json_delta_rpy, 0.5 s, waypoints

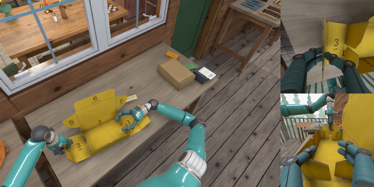R 508 -127 90, 8 99 -8, 99 -7 7, 55, tips 0 -37 145, 12 35 146, -12 35 147. L 557 179 90, 0 -19 -98, -12 -97 19, 0, tips 0 0 142, 12 -16 145, -12 -16 145. Base. Camera 74 113 1006, 47 -40 -79, -61 -79 4

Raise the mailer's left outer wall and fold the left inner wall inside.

{"right": {"position": {"x": -0.5, "y": 0.2, "z": -11.0}, "rotation": {"roll": 0.3, "pitch": -1.0, "yaw": 0.0}, "grip": 0.45, "thumb": {"thumb_x": 0.0, "thumb_y": -1.8, "thumb_z": 0.3}, "index": {"index_x": 0.0, "index_y": 0.4, "index_z": 0.0}, "middle": {"middle_x": 0.0, "middle_y": -1.2, "middle_z": 0.0}}, "left": {"position": {"x": -5.7, "y": -57.8, "z": 42.4}, "rotation": {"roll": 13.0, "pitch": -6.6, "yaw": 0.2}, "thumb": {"thumb_x": 0.0, "thumb_y": -5.4, "thumb_z": -2.4}, "index": {"index_x": 0.0, "index_y": 8.1, "index_z": -2.2}, "middle": {"middle_x": 0.0, "middle_y": 5.5, "middle_z": -1.5}}, "base": {"forward": 0.1, "left": 0.0, "turn_left": 0.0}}
